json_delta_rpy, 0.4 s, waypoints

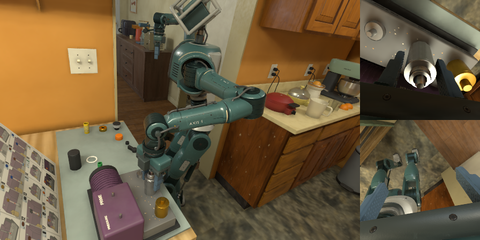R 252 -244 346, 0 0 -100, 0 -100 0, 110. L 180 591 111, 0 0 -100, -69 72 0, 50. Base. Camera 157 1067 604, -8 -88 -47, -99 1 13

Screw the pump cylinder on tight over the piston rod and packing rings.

{"right": {"position": {"x": 0.1, "y": 0.2, "z": 0.1}}, "left": {"position": {"x": -0.1, "y": 0.0, "z": -0.1}, "rotation": {"roll": 0.0, "pitch": 0.0, "yaw": 18.1}}}
